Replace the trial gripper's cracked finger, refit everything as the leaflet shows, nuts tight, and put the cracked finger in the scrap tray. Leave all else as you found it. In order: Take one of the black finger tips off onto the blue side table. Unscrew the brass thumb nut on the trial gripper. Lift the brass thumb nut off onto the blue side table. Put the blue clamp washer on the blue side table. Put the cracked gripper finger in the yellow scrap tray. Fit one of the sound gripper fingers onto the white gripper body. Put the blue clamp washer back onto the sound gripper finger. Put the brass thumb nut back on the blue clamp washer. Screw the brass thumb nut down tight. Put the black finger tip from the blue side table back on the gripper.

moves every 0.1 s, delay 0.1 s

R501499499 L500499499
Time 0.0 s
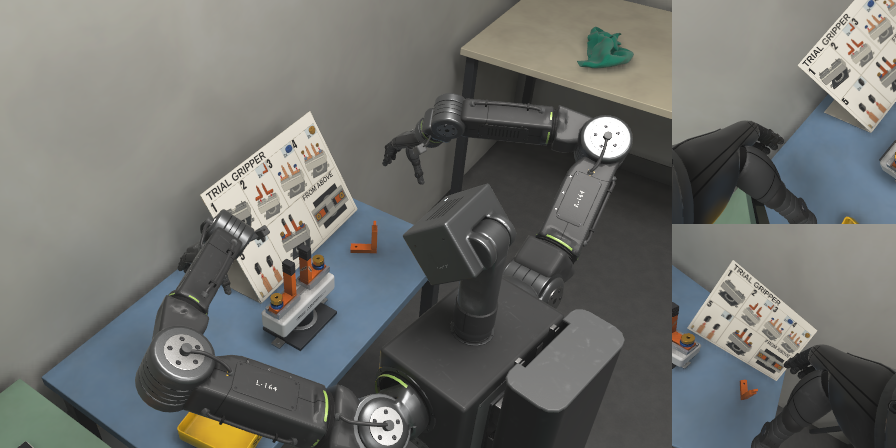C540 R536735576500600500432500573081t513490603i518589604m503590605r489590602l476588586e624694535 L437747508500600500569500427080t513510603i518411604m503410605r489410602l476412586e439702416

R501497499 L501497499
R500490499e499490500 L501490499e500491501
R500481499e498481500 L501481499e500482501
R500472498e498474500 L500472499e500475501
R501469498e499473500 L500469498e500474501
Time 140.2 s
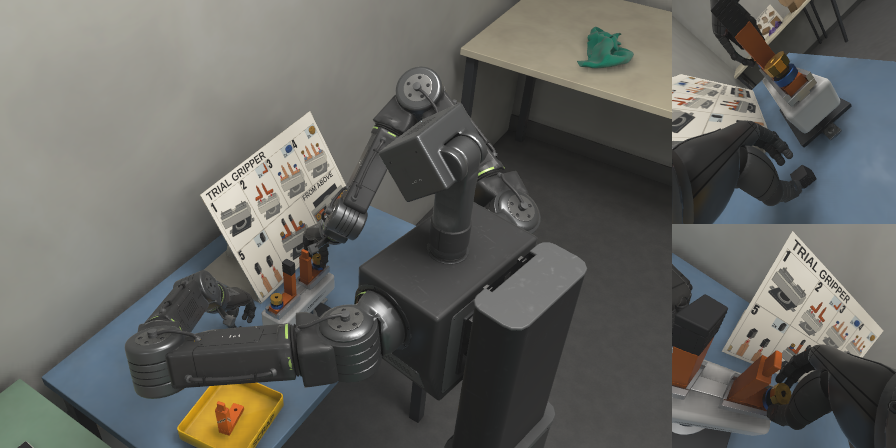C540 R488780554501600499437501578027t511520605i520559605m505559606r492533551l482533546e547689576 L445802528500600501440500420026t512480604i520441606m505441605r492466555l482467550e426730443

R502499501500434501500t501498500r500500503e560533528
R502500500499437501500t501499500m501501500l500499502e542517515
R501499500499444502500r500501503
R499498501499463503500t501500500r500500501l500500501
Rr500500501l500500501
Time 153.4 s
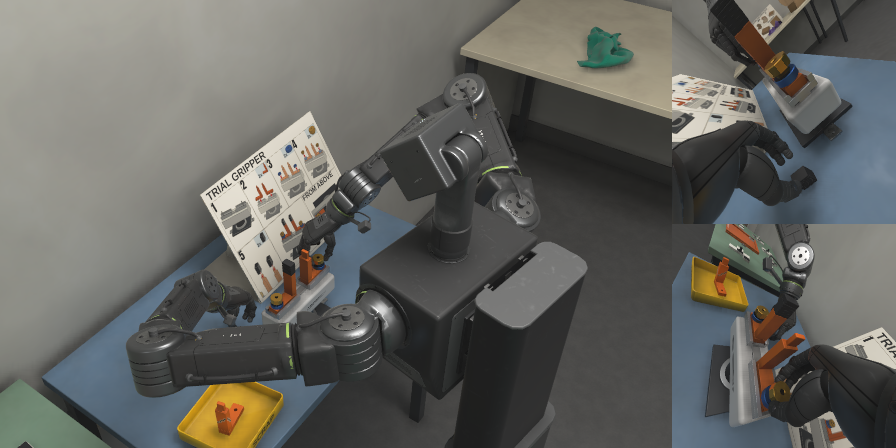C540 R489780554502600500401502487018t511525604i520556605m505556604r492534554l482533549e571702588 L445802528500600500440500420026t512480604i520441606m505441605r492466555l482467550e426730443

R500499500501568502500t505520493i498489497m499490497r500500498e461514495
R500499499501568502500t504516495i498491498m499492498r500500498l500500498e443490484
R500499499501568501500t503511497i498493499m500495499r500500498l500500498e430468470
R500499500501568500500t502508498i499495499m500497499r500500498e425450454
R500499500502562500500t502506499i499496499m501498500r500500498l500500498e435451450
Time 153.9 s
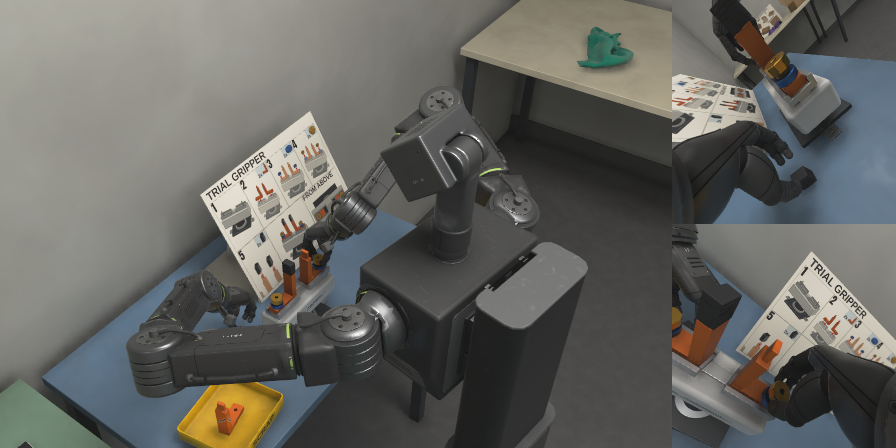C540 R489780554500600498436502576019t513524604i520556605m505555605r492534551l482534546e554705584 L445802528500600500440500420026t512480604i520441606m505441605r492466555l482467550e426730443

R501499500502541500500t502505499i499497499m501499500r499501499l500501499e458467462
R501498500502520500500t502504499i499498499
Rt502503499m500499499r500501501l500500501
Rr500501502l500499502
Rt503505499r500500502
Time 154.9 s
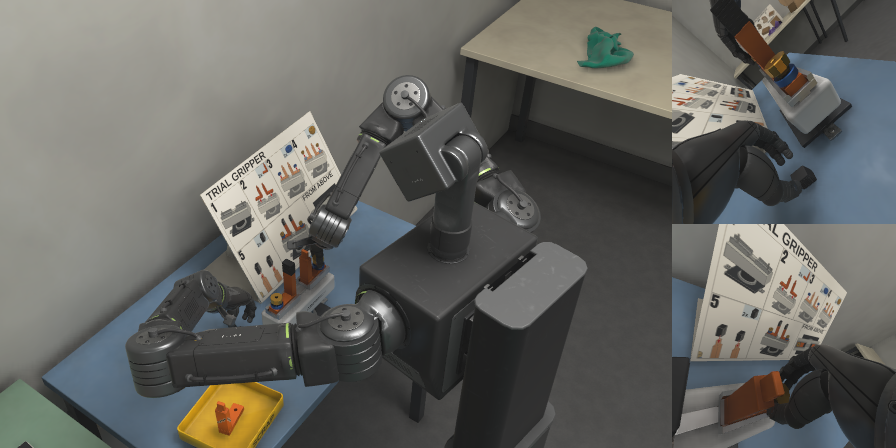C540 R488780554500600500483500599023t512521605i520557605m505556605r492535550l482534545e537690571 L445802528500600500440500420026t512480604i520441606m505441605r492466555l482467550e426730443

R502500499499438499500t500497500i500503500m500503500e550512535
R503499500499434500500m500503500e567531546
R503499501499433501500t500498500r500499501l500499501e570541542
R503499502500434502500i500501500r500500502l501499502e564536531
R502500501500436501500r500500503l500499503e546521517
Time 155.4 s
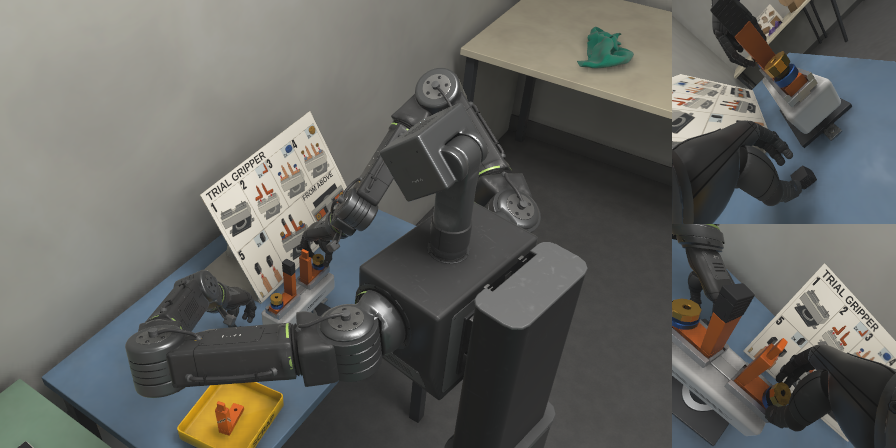C540 R488780554502600499413502550030t512518605i520560605m505561605r492534550l482534545e558695583 L445802528500600500440500420026t512480604i520441606m505441605r492466555l482467550e426730443

R501500500499441501500r500500503l500499503
R499498500499459502500r500500503l500499503
R498496501499480503500l500500501
R499498501499494502500r500500502l501500501
R501499500
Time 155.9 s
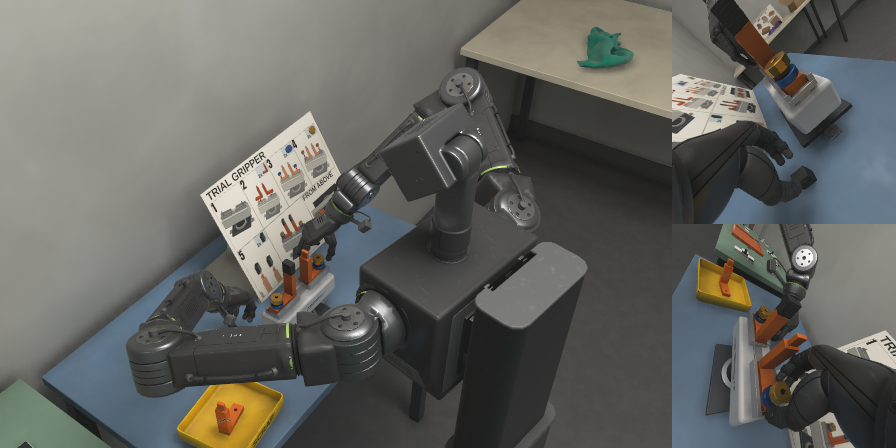C540 R489780554501600500403501477031t512517605i520561605m505561605r492534554l482533549e568695585 L445802528500600500440500420026t512480604i520441606m505441605r492466555l482467550e426730443

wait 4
R501500499
hold
hold
R500500499t500505500i500495500m500495500e500505502
Re501508503
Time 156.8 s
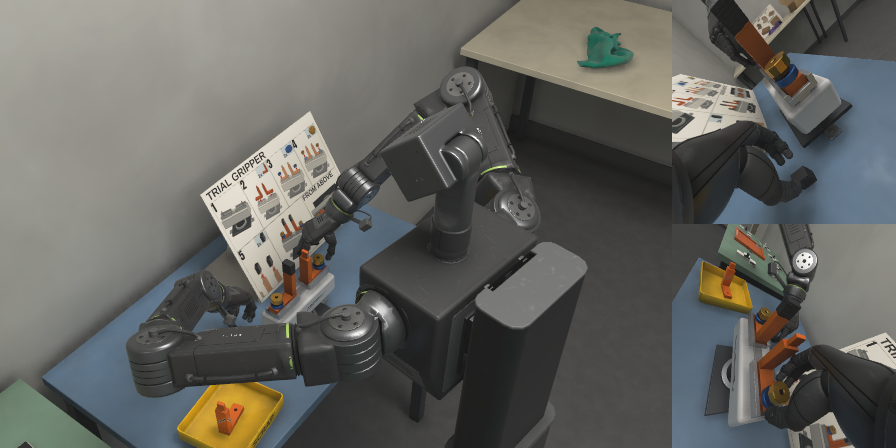C540 R489780554500600500403500476031t512517605i520561605m505561605r492534555l482533550e569695585 L445802528500600500440500420026t512480604i520441606m505441605r492466555l482467550e426730443

R501500499500501500500t500502500i500499500m500499500
R502501499500505500500t502515496i499494498m500494497r500500499l500500499e505515505
R502501498500524499500t503530488i498486495m499487494r500500497l500500498e508533509
R501500499501546499500t506541477i497479491m499480490
R500499500501562501500t507540477i497479492m499480491l501500498
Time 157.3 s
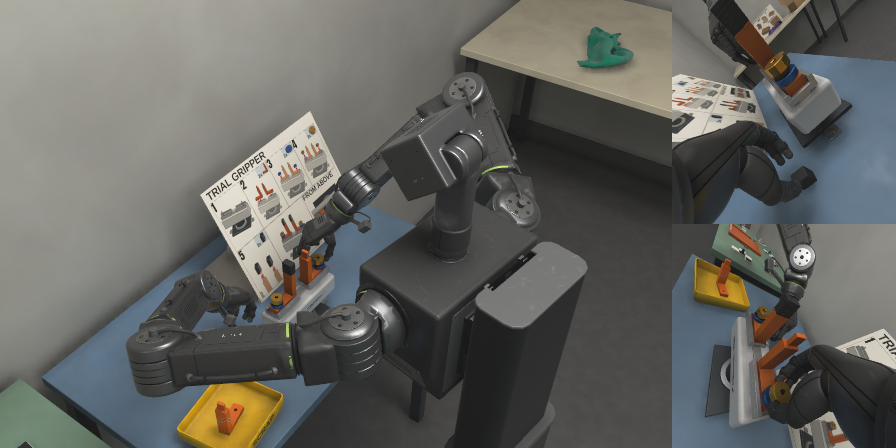C540 R489780554501600500401501485020t512524604i520556605m505556604r492534554l482533549e571701587 L445802528500600500440500420026t512480604i520441606m505441605r492466555l482467550e426729443

R500498500501568502500t507538478m500479490r500500498l501500498e466518497
R500499500501569502500t505536481i499480493m500481492r500500498e446495486
R500499500501568501500t501531485i501482494m504486494r500500498l500500498e432471473
R500499500502567500500t497524490i501486496m505493497r500500498l500500498e426451458
R500499500502564500500t495517494i500491497m503495498r500500498e431447448
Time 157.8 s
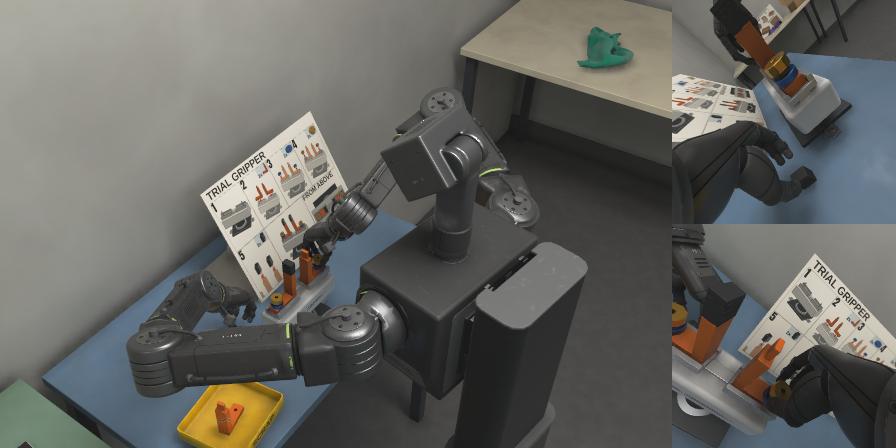C540 R489780554500600498433502574016t516525604i519556605m502553604r492534551l483533546e555706585 L445802528500600500440500420026t512480604i520441606m505441605r492466555l482467550e426730443

R500498500502545500500t497512497i499494499m501496499r500500498l500501498e453462458
Rt499508498i499496499m501497499r500501498
R502499501500507499500t502505499i499498500m501497500
Rt504503499i499499499m501498499l500501500
Rt504503500i499500500m501499500r499501500
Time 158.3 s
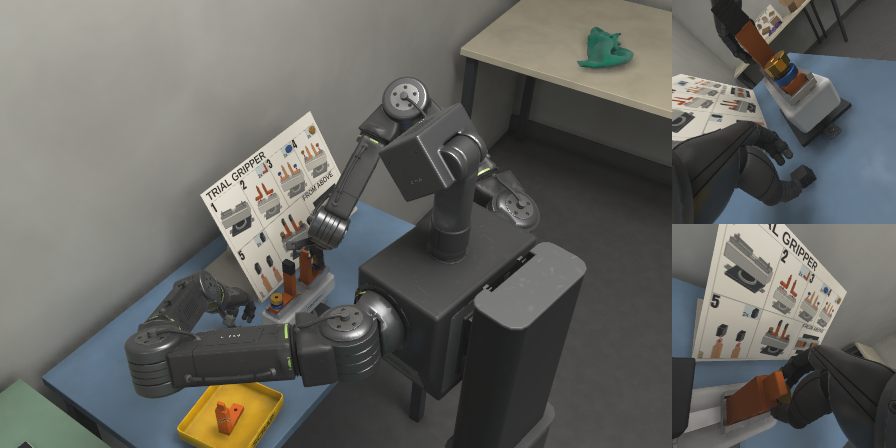C540 R488780554500600500487500599020t509523604i521555605m505556605r492535548l482534543e537692572 L445802528500600500440500420026t512480604i520441606m505441605r492466555l482467550e426729443

Rt502502500
R501499500500498500500t500501500i500499500r500500501e500496497
R501500500500493500500t499500500i500499500m499500500r501499500l500499500e501490495
R501500500500474500500t499499500i500501500m499501500e510484499
R501500500500454500500t499499500i500502500m500502500
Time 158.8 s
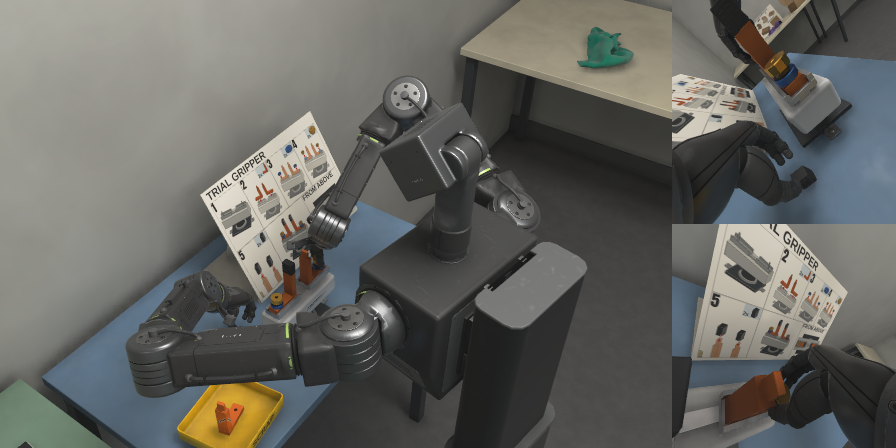C540 R488780554500600500484500599022t510521605i521556605m505557605r492535548l482534544e537690571 L445802528500600500440500420026t512480604i520441606m505441605r492466555l482467550e426730443

R502499500500439500500t499498500i500503500m500503500e547506532
R503499499499434500500t499497499i500503500m500503500e564528545
R503500500499433501500t500497499r500500501e572542546
R502500501499433501500t502498500i500502500l501499502e566538534
R502500501500435501500r499501504l500499504e550524520
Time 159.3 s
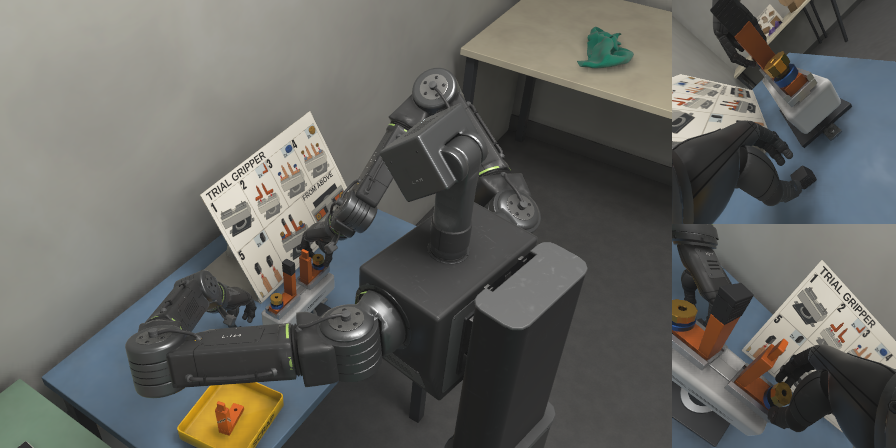C540 R488780554502600499416502554029t509518604i520560605m505560605r492534548l482533544e556694582 L445802528500600500440500420026t512480604i520441606m505441605r492466555l482467550e426730443

R502499500499438501500t502500501r499500504l500500503e526497505
R500498500499455503500l500500503
Rt501500500
R498498501499492502500r500500502
Rl500500502
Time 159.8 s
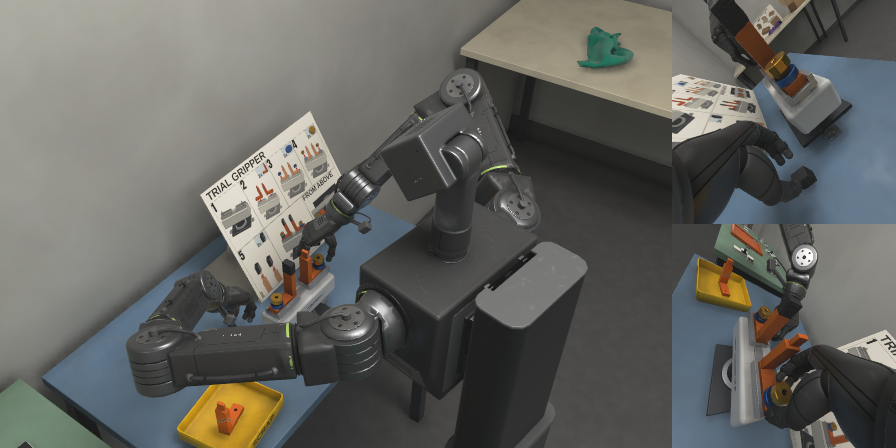C540 R489780554501600500403501478031t512517605i520561605m505561605r492534553l482533548e569696586 L445802528500600500440500420026t512480604i520441606m505441605r492466555l482467550e426730443

Rr500500502
hold
Rt501502500i499499500m501498500
Rt500505500i499495500m501495500
R501499500500501500500
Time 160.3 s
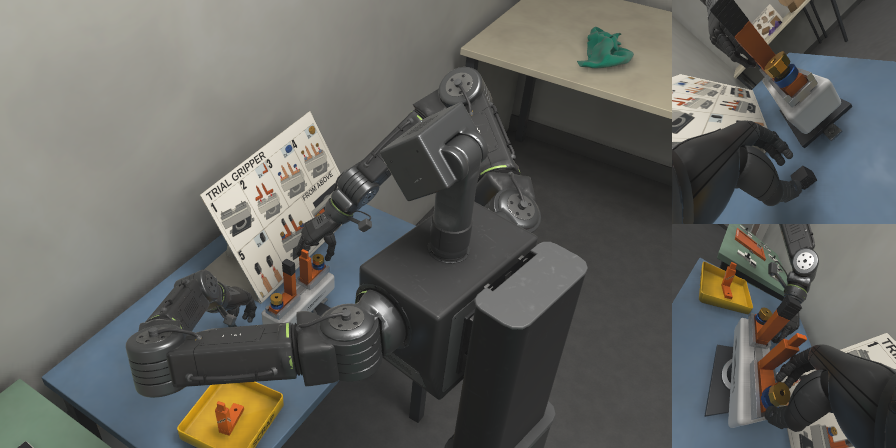C540 R488780554500600500403500476029t512518604i520560605m505560605r492534555l482533550e568695585 L445802528500600500440500420026t512480604i520441606m505441605r492466555l482467550e426730443

Rt500504500i500498500m500498500e504508503
R501500499500503500500t502520494i499492498m499492497r500500499l501500499
R502501498500519499500t503528489i499488496m499488495r500500498l501500498e510532510
R502501498501542499500t502520493i499491497m499491496
R501500499501560501500t504522492i499489497m500489496r500500498l501500498
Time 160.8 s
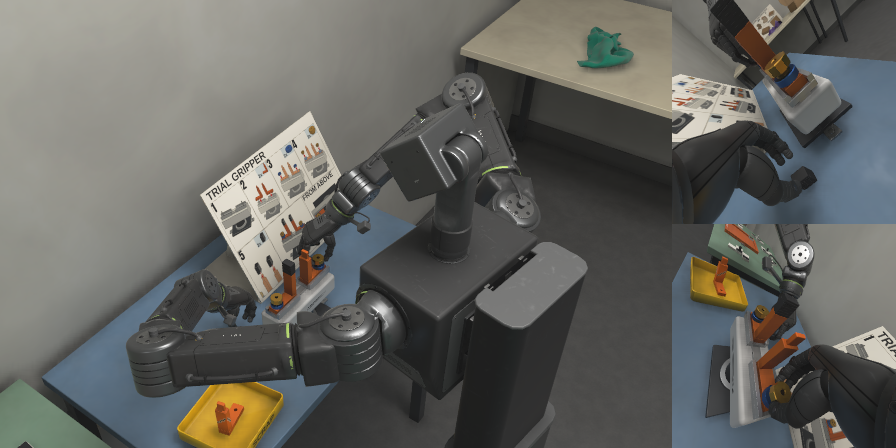C540 R489780554502600499401502488019t510524604i520556605m505556605r492534554l482533549e570700587 L445802528500600500440500420026t512480604i520441606m505441605r492466555l482467550e426730443

R500499500501567502500i498488496m500487495r500500498l501500498e468522497
R500499499501569502500t505522492i498487496r500500498e450501489
R500499499501568501500t504521492m499489496r500500498l500500498e434477476
R500499498501568500500t503518494i499491498m499491497r500500498l500500498e426455460
R500499499502567500500t503514496i499493498m500494498r500500498e427447448
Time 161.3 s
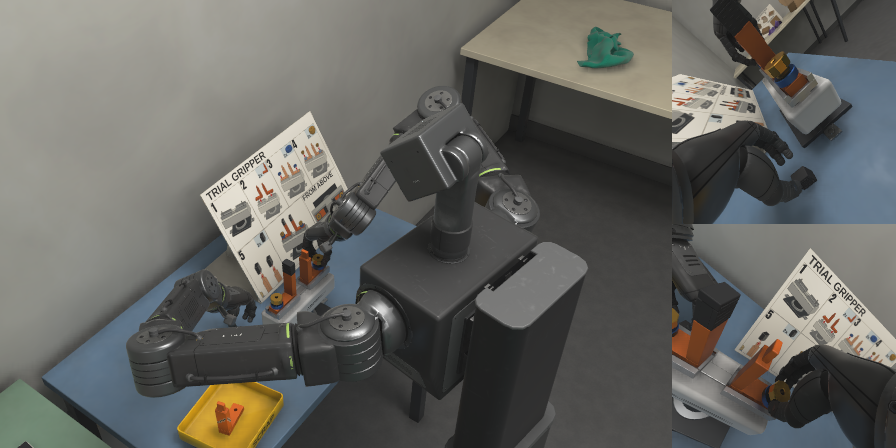C540 R489780554501600498437502578019t512524604i520556605m505555605r492534551l483533546e557706586 L445802528500600500440500420026t512480604i520441606m505441605r492466555l482467550e426730443

R500498499503550500500t503511497i499494499m500495499r500500498l500501498e448460456
R500498500502528500500t503509498i499495499m500496499r500501498
R501499500t503508498i500496499
Rt503507499m500496499l500501499
Rr499501499
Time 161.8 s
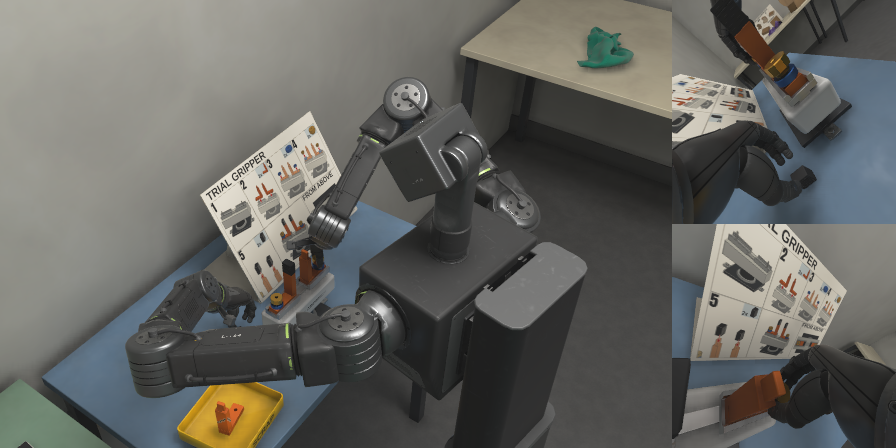C540 R488780554500600499487500599020t512523604i520556605m505556605r492535548l482534544e537692572 L445802528500600500440500420026t512480604i520441606m505441605r492466555l482467550e426730443

Rt502506499i499497500m500497499l500501500
R501499500501498500500t501503500i500499500m500499500r500501500e498496496
R501500500500495500500t500500499i500501500m500501500r501499501l500499500e499491494
R501500500500478500500t500499500m500501500e507484496
R501500500500458500500t500499500i500502500m500502500
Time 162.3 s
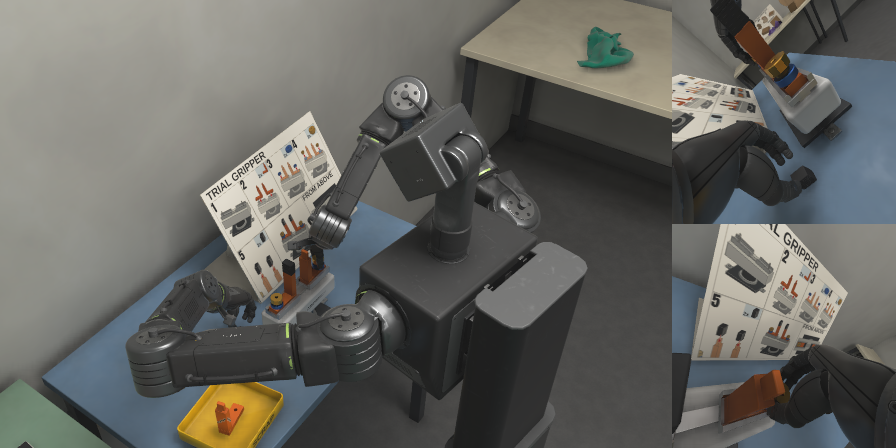C540 R488780554500600500483500599023t512521605i520557605m505556605r492535548l482534543e537691571 L445802528500600500440500420026t512480604i520441606m505441605r492466555l482467550e426730443

R501499500500442500500t500498500i500503500m500503500e542502527
R502499499499435500500t500497500i500503500m500504500e560524543
R503500500499433500500m500503500e571539547
R503500501500433501500r499500502l500500502e568538537
R503500502500434501500i500501500r499499503e555528523
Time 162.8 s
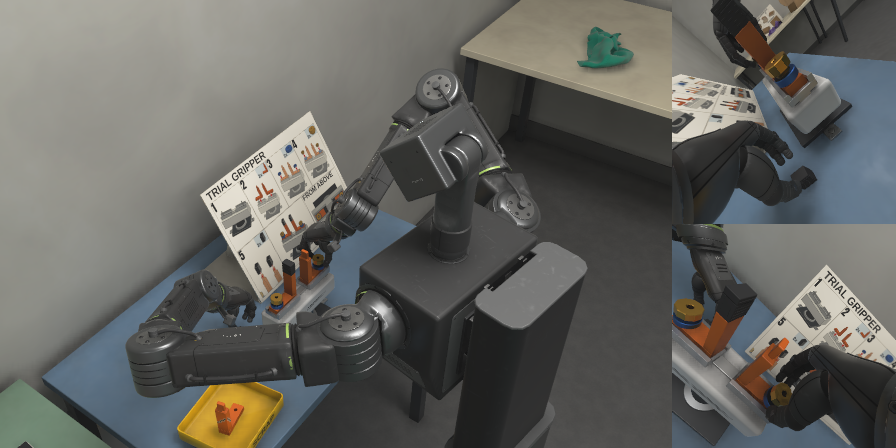C540 R488780554502600499412502548030t512518605i520560605m505561606r492535549l482533543e555694582 L445802528500600501440500420026t512480604i520441606m505441605r492466555l482467550e426730443

R502500500499436501500l501499505e530502507
R500498500499451502500t501500500
R498497501499473503500r500500502l500500502
R498497501l500500502
R500499500499498501500r500500502
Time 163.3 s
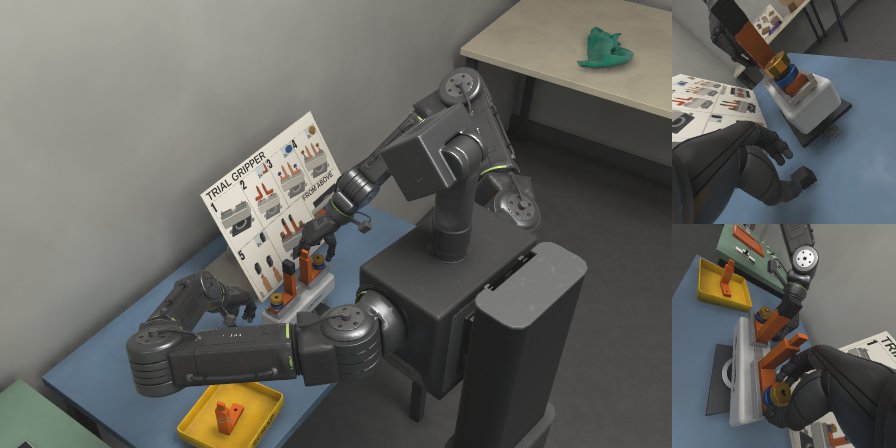C540 R489780554501600500403501477031t513518605i520561605m505561606r491534552l482533548e568696585 L445802528500600500440500420026t512480604i520441606m505441605r492466555l482467550e426730443

Rr500500502
Rl500500501
Rt500501500m500499500r500500502
Rt500505500i500495500m500495500
Re501505502
R501500500500501500500t500501500i500499500m500499500
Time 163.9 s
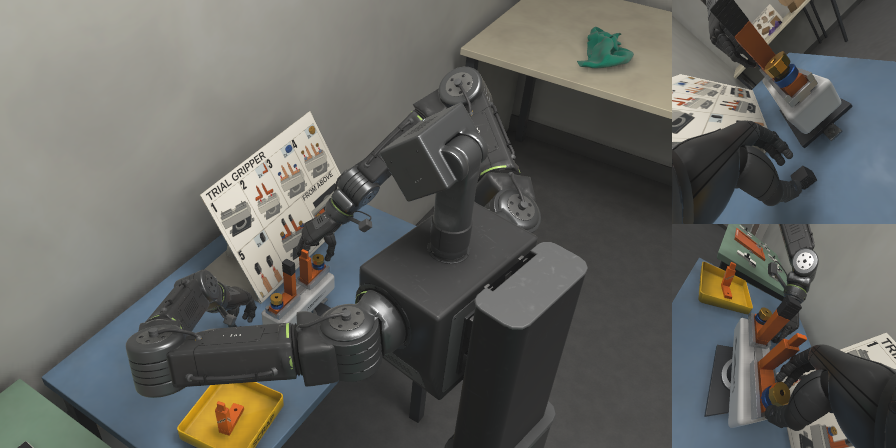C540 R488780554500600500403500476028t513519605i520560605m505560606r491534555l482532550e568695585 L445802528500600500440500420026t512480604i520441606m505441605r492466555l482467550e426730443

R501500500500502500500t501515496i499494498m500493497r500500499l501501499e504511504
R502501498500515499500t503528489i498488496m500487494r500500497l501500498e510527509
R502501498501537499500t504536483i498483494m499483492l501500498
R501499499501557500500t505534483l500500498
R500498500501566502500i498483494m500482492r500500498l500500498e472525499
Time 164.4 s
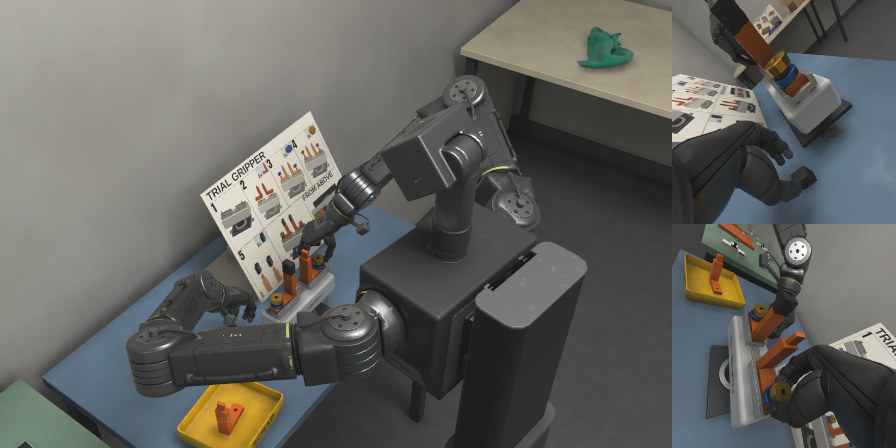C540 R489780554502600500400502493018t511525604i520555604m504556605r492534553l482533548e571703588 L445802528500600500440500420026t512480604i520441606m505441605r492466555l482467550e426730443

R499498500501569502500t505528487i497484494m501484493r500500498e453506491
R499498499501568502500t504523491i497488496m501488495r500500498l501501498e437482479
R499499499501568501500t503517494i498492498m501492497r500500498e427459463
R500499500502568500500t502512497i499494499m501494499r500500498l500501498e426447449
R500498500503554500500t502508498i499496499m501496499r500500498l500500498e444456453
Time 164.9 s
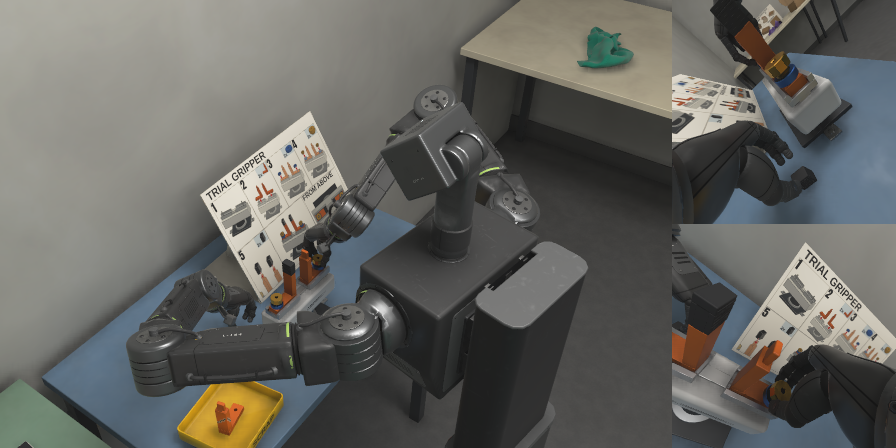C540 R489780554500600498442502582018t512525604i520556605m504555605r492533551l483534545e551703583 L445802528500600500440500420026t512480604i520441606m505441605r492466555l482467550e426729443

R500497500503532500500t502506499i499497500m500497499r500501498l500500498
Rt503504499i499498500m500498499l500501499
Rt503503500i499499500r500502500l500501500
R501499501500501500500t503503499l500500501
R501499500r500500501
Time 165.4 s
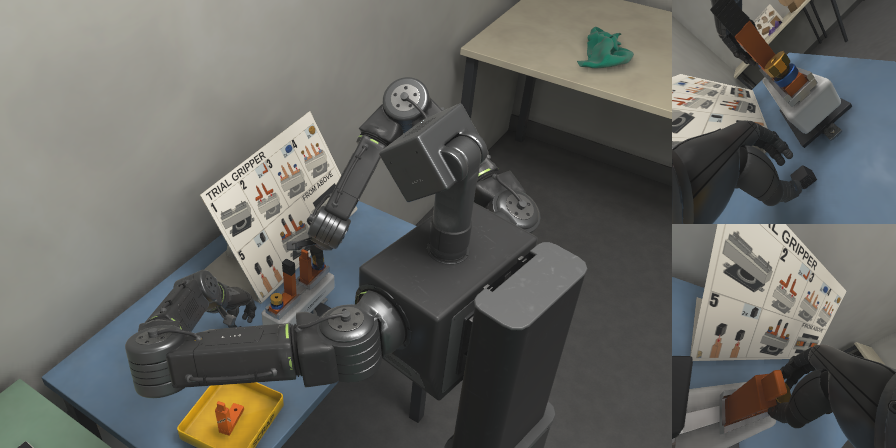C540 R488780554500600500487500599021t512523604i520556605m505556605r492535548l482535543e537692572 L445802528500600500440500420026t512480604i520441606m505441605r492466555l482467550e426730443

R501499500500499500500t501502500i500499500m500499500e499496498
R501500500500497500500t499500500i501500500m500501500r500499499l500500499e499493496
R501500500500482500500t499499500i500501500r500500499e505485496
R501500500500461500500t500499500i500502500m500502500
R502499500500444500500t500498500i500503500m500503500e539497524
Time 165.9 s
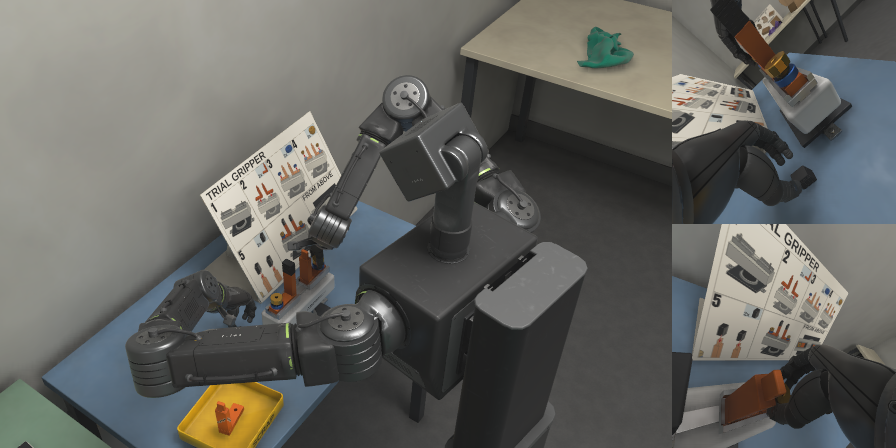C540 R488780554500600500481500598023t512521605i520557605m505557605r492534548l482534543e537690570 L445802528500600500440500420026t512480604i520441606m505441605r492466555l482467550e426730443

R503499499499436500500t500497500i500504500m500504500e557519540
R503499500499433500500t500497500e570535546
R502500501500433501500r500500502l500500502e569539539
R502500501500434501500r500499504l500499503e558531526
R502500500499435501500r500499503l501498503e536509511
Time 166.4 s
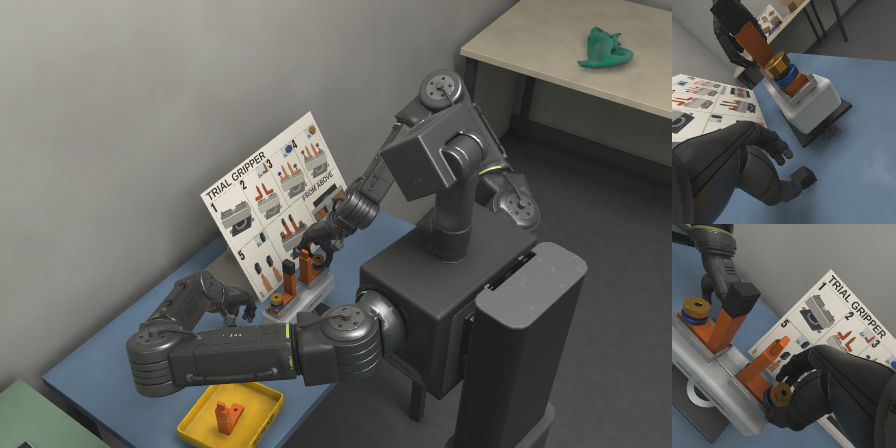C540 R488780554502600499410502543031t512517605i520561605m505561605r492535549l482534544e560696584 L445802528500600500440500420026t512480604i520441606m505441605r492466555l482467550e426730443

R501499500499447502500l501499504
R498497501499468503500r500500502
R498497501
Rl500500501
Rr500500502l500500501
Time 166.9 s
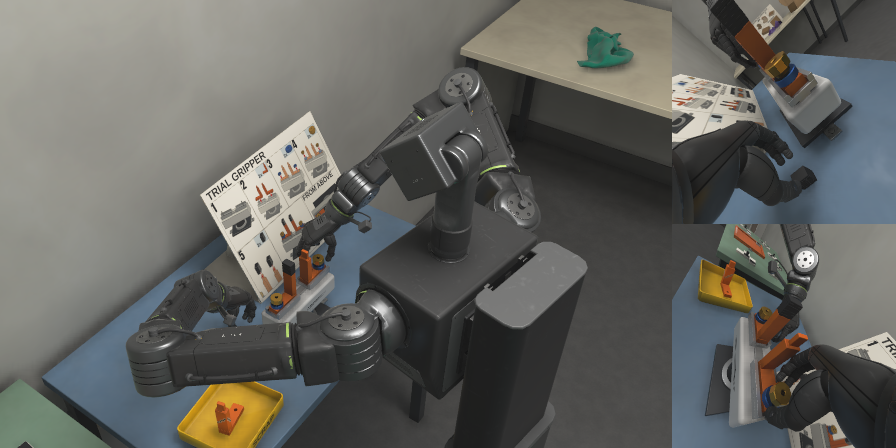C540 R488780554501600500403501476032t512517605i520561605m505561605r492534553l482533549e568695585 L445802528500600500440500420026t512480604i520441606m505441605r492466555l482467550e426729443

Rl500500501
Rt500506500i500495500m501495500r500500502
hold
R501500499500501500500t500503500i500497500m500498500e503507503
Rt501513497i499494499m499495498r500500499e505511504
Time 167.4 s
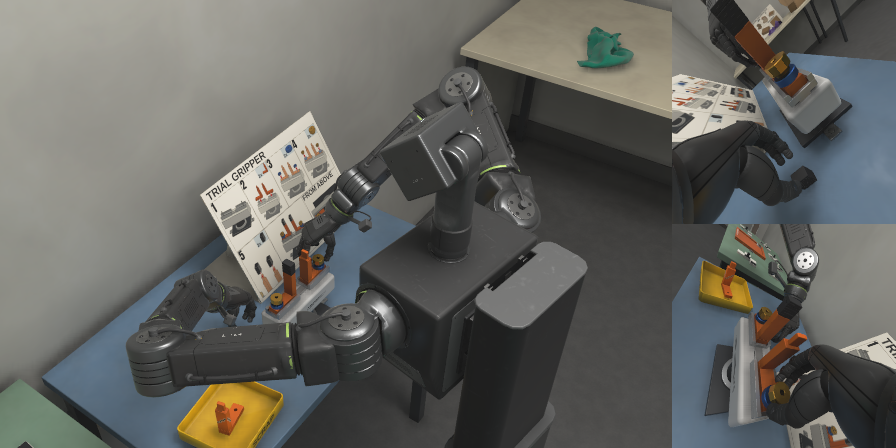C540 R488780554500600500403500476024t512521605i520557605m506557605r492534555l482533550e568695585 L445802528500600500440500420026t512480604i520441606m505441605r492466555l482467550e426729443

R502500498500512500500t503525491i498489496m499489495r500500497l500500498e509526508
R502501498500533499500t503523492m500490496
R501500499500553500500t504523492i499488497m500490497l501500498
R500499500501565501500t505523491i499487496m500488496r500500498l501501498e476528501
R500498499501568502500t505525490i498485495m500487495r500500498e456512492
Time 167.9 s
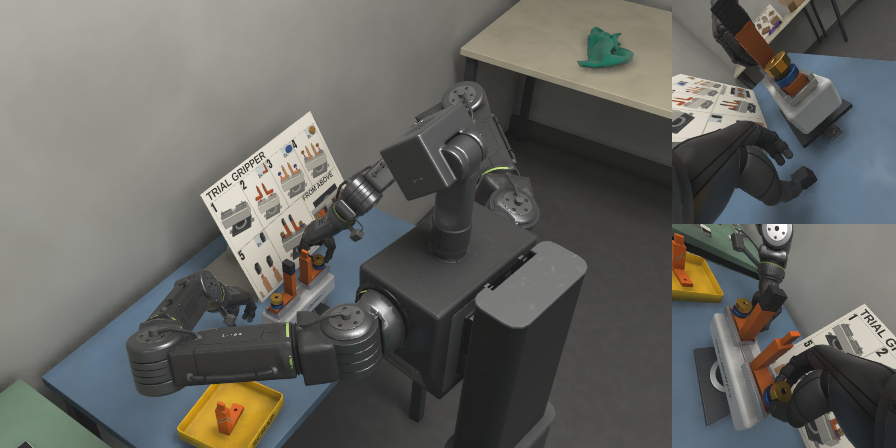C540 R489780554502600499402502518019t511525604i520556605m505556605r492534553l483533548e570706588 L445802528500600500440500420026t512480604i520441606m505441605r492466555l482467550e426729443

R500499499501569502500t504522492i498488496m500489496r500500498l500500498e439488481
R500499499501568501500t503516495i499491498m499492498r500500498l500500498e429465467
R500499499502568500500t503512497i499494499m499495499r500500498e426449452
R500498499502558500500t503509498i499496499m499496499r500500498l500500498e439454451
R500498500502537500500t502506498i499496499m500497499r499501498l500501498
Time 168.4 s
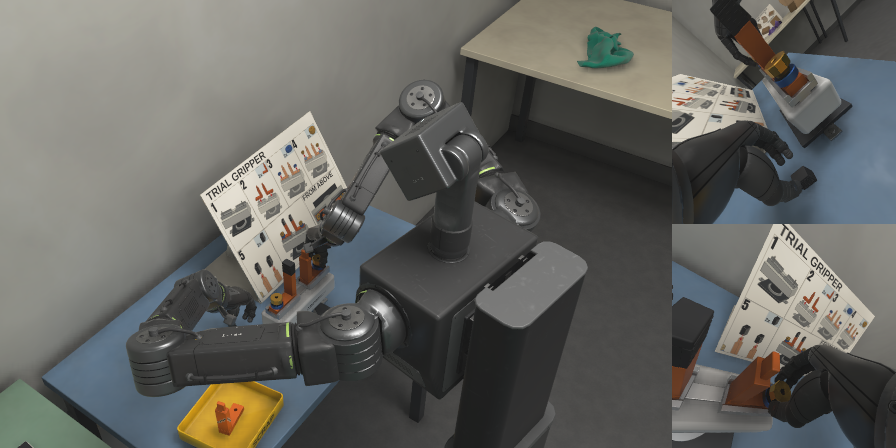C540 R489780554500600498465502594020t512524604i520556605m505556605r492534549l482533545e546699580 L445802528500600500440500420026t512480604i520441606m505441605r492466555l482467550e426729443

Rt502504499i500497499m500498499l500501499
Rt502503499i500498499r499502500l500501500
Rt503507499i500496499m500497499r500501501l500500501
Rt503512497i499494499m500495498
Rt504519494i499491498m500492497
